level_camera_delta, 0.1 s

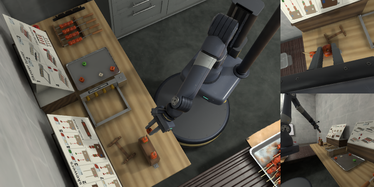R 66 1357 394, -56 77 -30, -48 0 88, 24. Base. Camera 1621, 1 92 39, 100 -2 0

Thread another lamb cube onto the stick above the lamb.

R482508491500500500494 B500500500
